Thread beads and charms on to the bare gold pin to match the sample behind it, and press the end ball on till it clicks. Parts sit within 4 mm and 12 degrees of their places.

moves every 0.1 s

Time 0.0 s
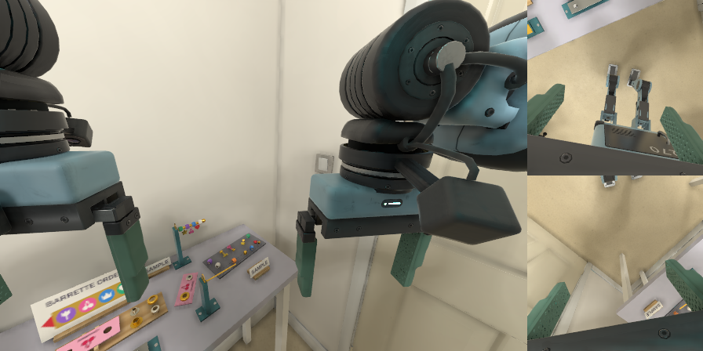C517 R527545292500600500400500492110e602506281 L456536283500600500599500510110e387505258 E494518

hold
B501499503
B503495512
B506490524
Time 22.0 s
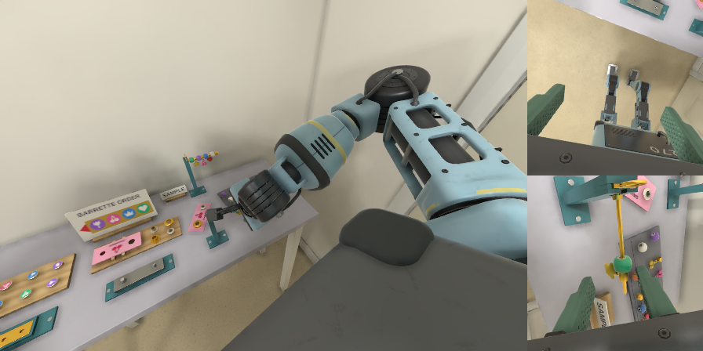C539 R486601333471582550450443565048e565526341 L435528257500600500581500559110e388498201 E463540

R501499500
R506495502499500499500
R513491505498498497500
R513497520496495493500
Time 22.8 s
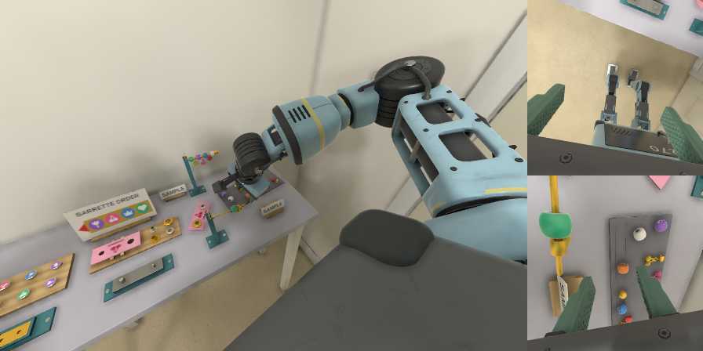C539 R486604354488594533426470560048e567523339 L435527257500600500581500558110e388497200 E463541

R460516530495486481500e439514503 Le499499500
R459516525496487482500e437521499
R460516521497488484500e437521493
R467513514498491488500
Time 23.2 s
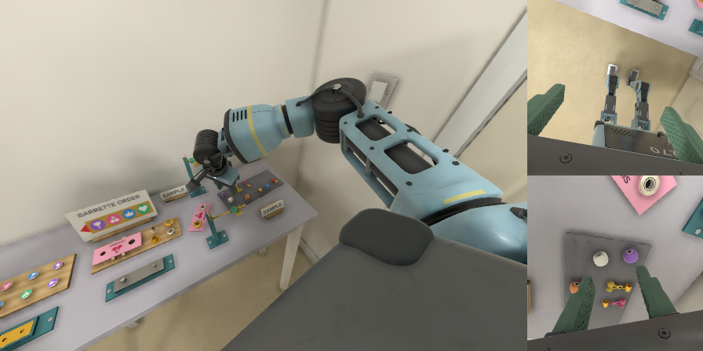C539 R469613365507596526411494545048e540531340 L435529257500600499581500558110e387498201 E463540

R478509508499493491500
R488503505
hold
R500500501501500500500
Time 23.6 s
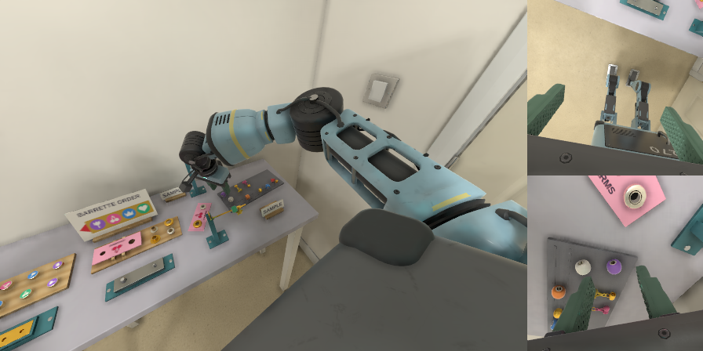C539 R464614367511596526409500541048e529535338 L435528257500600500581500558110e387498201 E463540

hold
hold
hold
R501507502495500502484
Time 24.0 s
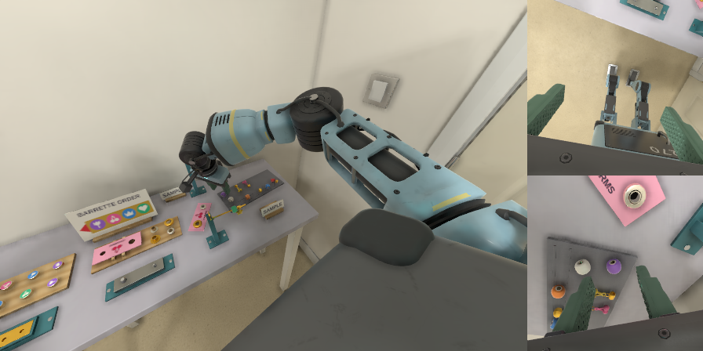C539 R464614367511596525409500541048e529535338 L435528257500600500581500559110e387498201 E463540

R502515504490500504500
R502520504491500503500
R502518504496500502500
R500511501
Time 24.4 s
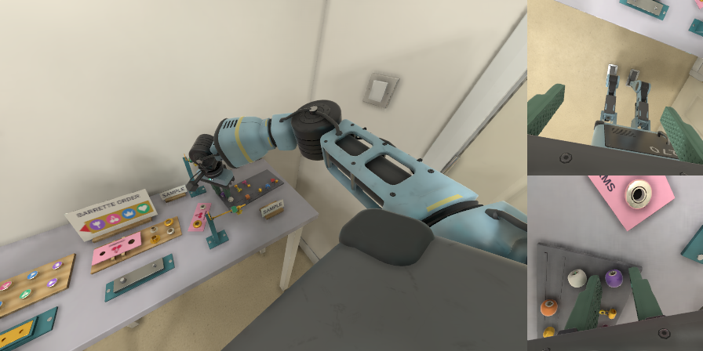C539 R465622368507599515409500542032e531541338 L435528257500600500581500559110e387498201 E463540

hold
hold
hold
hold
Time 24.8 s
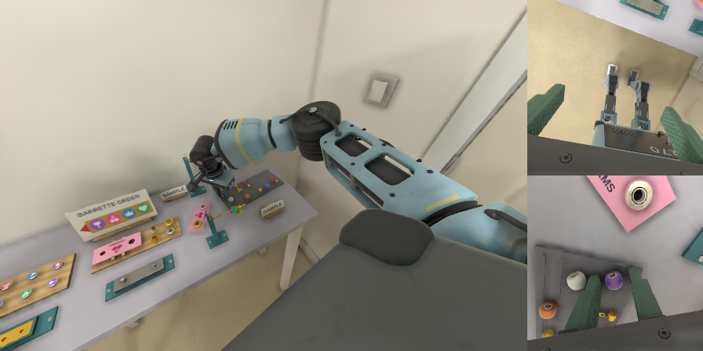C539 R465622368507599516409500541032e531542339 L435528257500600500581500559110e387498201 E463540

hold
R500500500499500500481
hold
R500500500500500500500
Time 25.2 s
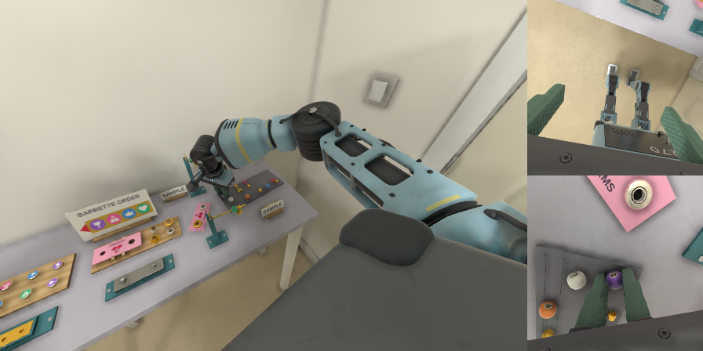C539 R465622368507599515409500542018e531542339 L435528257500600500581500559110e387498201 E463540

R500500500
R500499500
R501491498500500500494
R502480495500501500500
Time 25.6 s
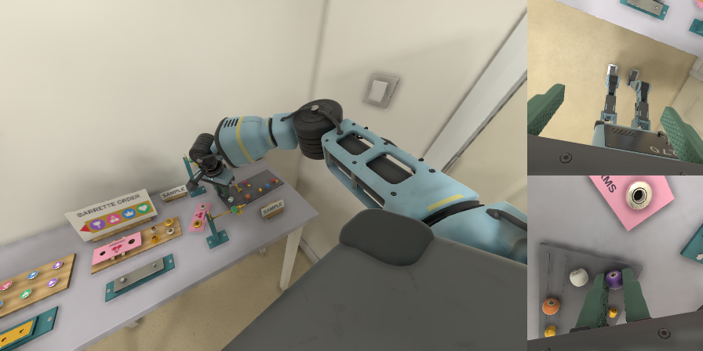C539 R465619368507599515409500542017e532541339 L435528257500600500581500559110e387498201 E463540

R512474487500507500500
R524474479500514500500
R534477474500519500500
R540481470499522500500e536478504
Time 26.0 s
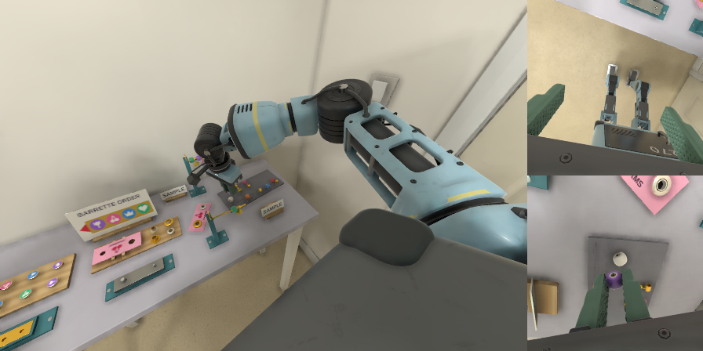C539 R476608358509599514421499561017e542532341 L435528257500600500581500559110e387498201 E463540

R542484469499523500500
R542485469499523499500
R538486470499522499500
R530487472499519500500
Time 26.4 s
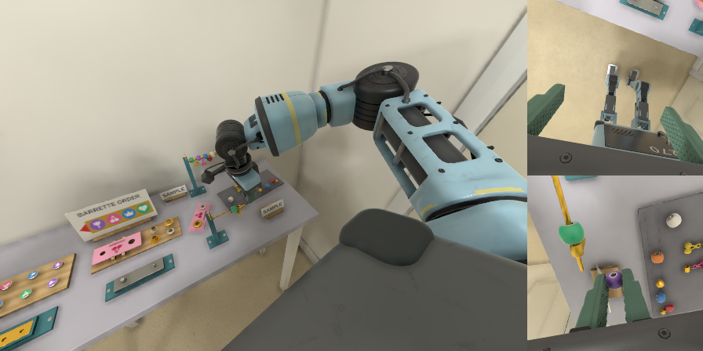C539 R493602345513599509445499583017e558525341 L435528257500600500581500559110e387498201 E463540

R513491478499513500500
R497496485500506499500
R492500492
R496501497
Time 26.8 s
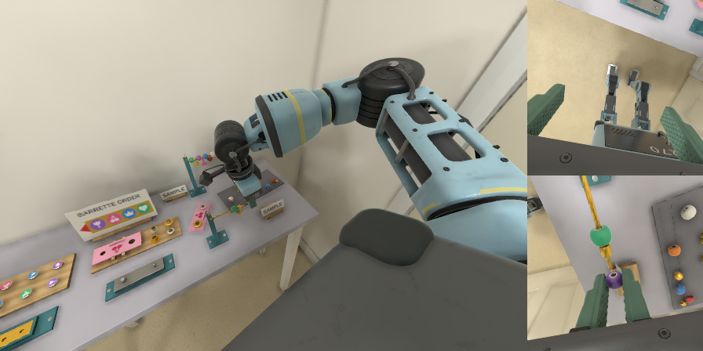C539 R493600339514599508452500588017e560523340 L435528257500600500581500559110e388498201 E463540

hold
hold
hold
hold
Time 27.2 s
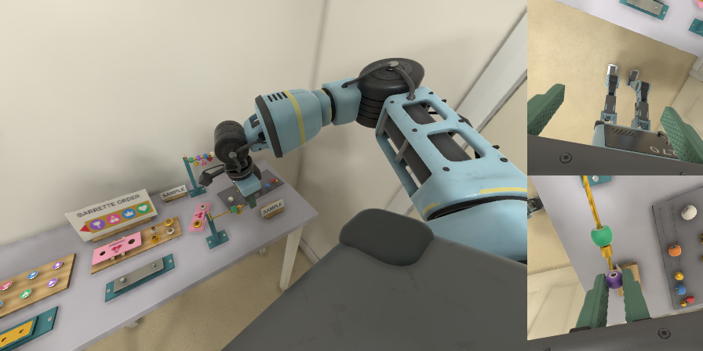C539 R493600339514599508452500588017e559523340 L435528257500600500581500559110e387498201 E463540

hold
R499499500
R497498499499500501500e498497499
R495498498e498496499
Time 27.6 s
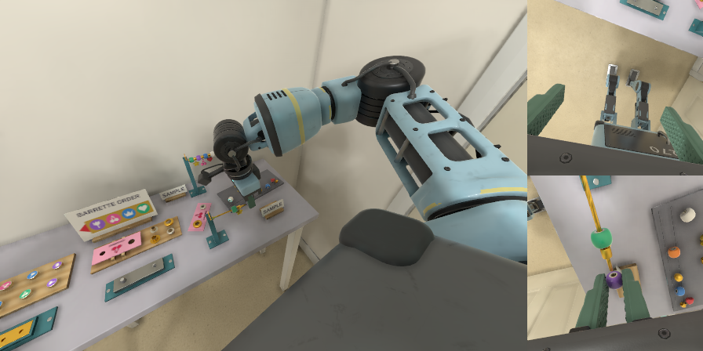C539 R492599339513599507452500588017e559523340 L435528257500600500581500559110e387498201 E463540

R496499498
R496499498
R495500498
R495500497
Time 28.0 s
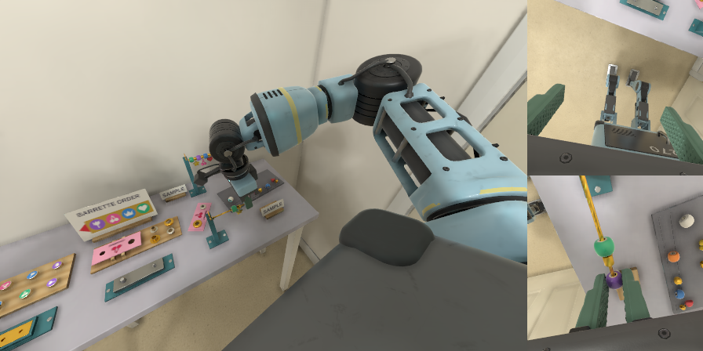C539 R490599338513599507452500588017e557522340 L435528257500600500581500559110e388498201 E463540

R496500497
R496500497
R495500498
R495500498
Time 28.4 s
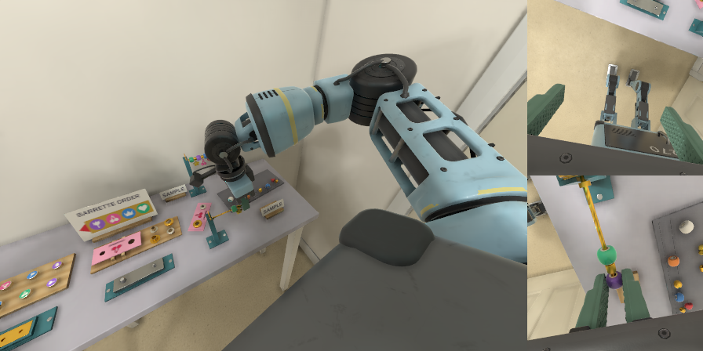C539 R488599337513599507452500588017e555522340 L435528257500600500581500559110e388498201 E463540

R496500497
R496500497
R495500497
R496500498
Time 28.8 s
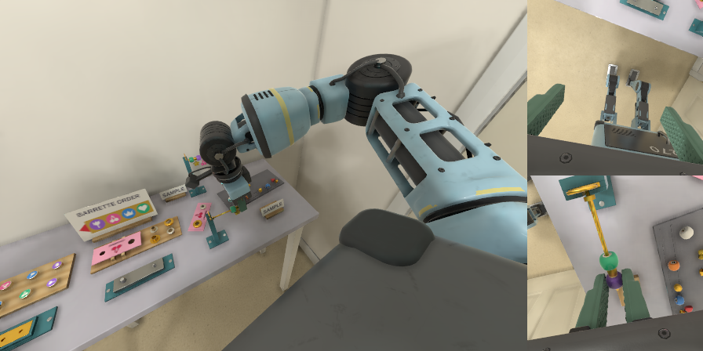C539 R486599335513599507452500588017e553522340 L435528257500600500581500559110e388498201 E463540

hold
hold
hold
R500500500500500500536
hold
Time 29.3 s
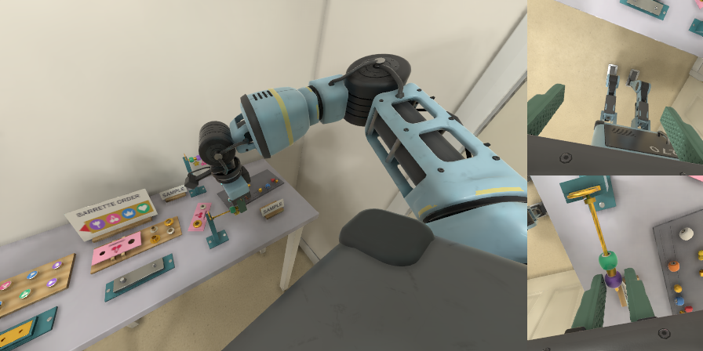C539 R486599335513599507452500588030e552522340 L435528257500600500581500559110e388498201 E463540

hold
hold
hold
hold
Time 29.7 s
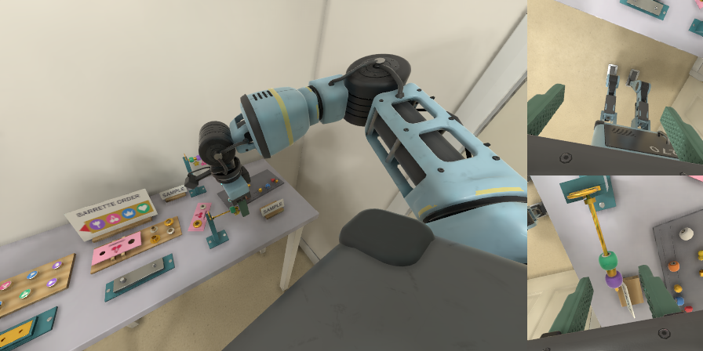C539 R486599335513599507452500588053e552522340 L435528257500600500581500559110e388498201 E463540

R502495502500502500500
R505486506500506500500
R505483512500516501500
R502486519499530502500e507495499
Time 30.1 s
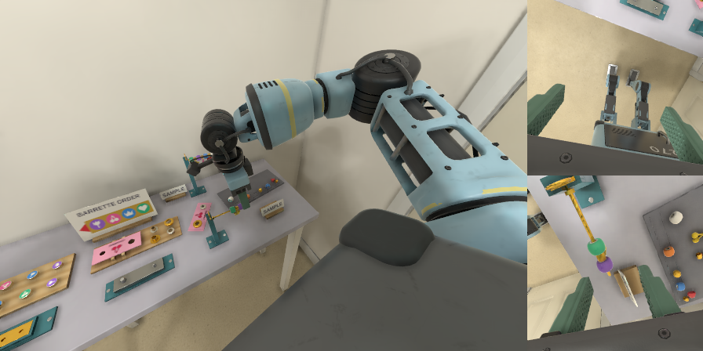C539 R487594339513599505469500595053e555521340 L435528257500600500581500559110e387498201 E463540

R500490524499541502500e504496499
R499493526500546502500e503497499
R499498525500547502500
R498500526501547503500
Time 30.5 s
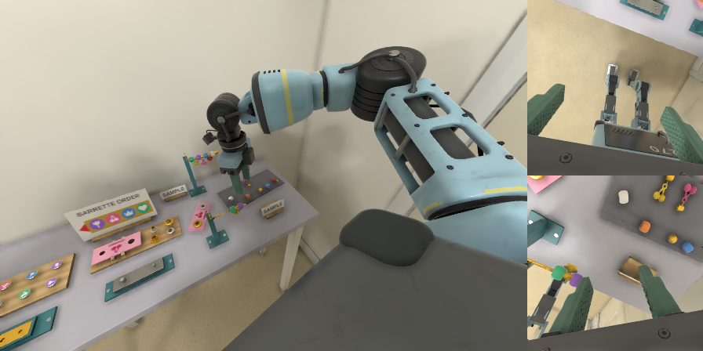C539 R487591350510599496538500593053e556519339 L435528257500600500581500559110e388498201 E463540

R498505526502547502500
R498510526502546502500
R498514526502546502500e499504501
R499516526502546501500
